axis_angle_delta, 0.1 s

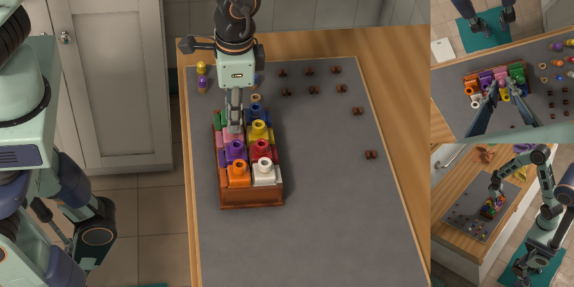R 429 -5 123, 1 0 -100, -1 100 0, 21. Base. Camera 333 -857 1037, 5 65 -76, 100 -8 0

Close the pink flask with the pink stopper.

position: 0.0 0.0 -0.2; rotation: -0.04 0.99 -0.17 0.2; gripper: 2.8
